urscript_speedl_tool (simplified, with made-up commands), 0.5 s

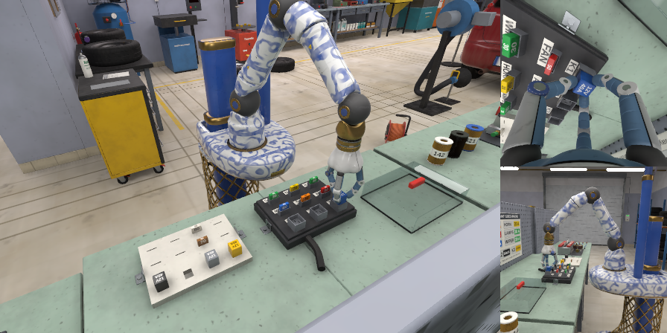R 238 508 607, 0 100 -4, 48 -4 -88, 29, tips 0 -19 146, 20 13 148, -21 13 148. Base. Camera 1450, -2 56 83, 100 4 0

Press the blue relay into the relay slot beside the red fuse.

speedl(in_tool([0.000, 0.000, 0.012, 0.00, 0.00, 0.00]), a=5)
rq_move(235)
set_thumb([0.000, 0.027, -0.011])
set_index([-0.035, -0.024, -0.021])
set_middle([0.034, -0.025, -0.021])
set_base([0.000, 0.000, 0.000])
